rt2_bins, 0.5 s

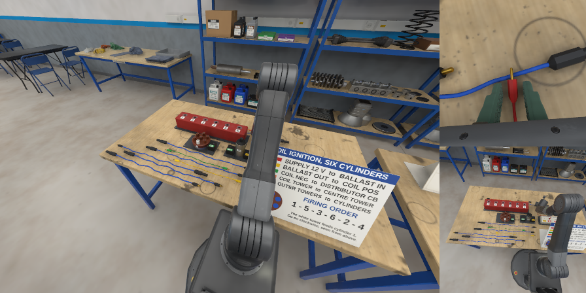R 705 6 16, 50 -13 -85, -24 -97 0, 27. Base. Head 22 44. Camera -91 30 658, 67 26 -70, 37 -93 0

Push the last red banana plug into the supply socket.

0 128 128 128 128 128 128 245 128 128 128 128 128
